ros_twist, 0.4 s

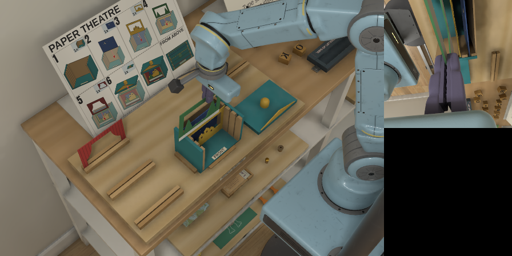R 405 197 248, 0 7 -100, 100 1 0, 1. Camera -93 724 1156, 41 -39 -82, -69 -72 0

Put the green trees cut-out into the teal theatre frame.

twist: {linear: {x: -0.025, y: -0.080, z: -0.001}, angular: {x: 0.00, y: 0.00, z: 0.00}}
gripper: {position: 0.000}
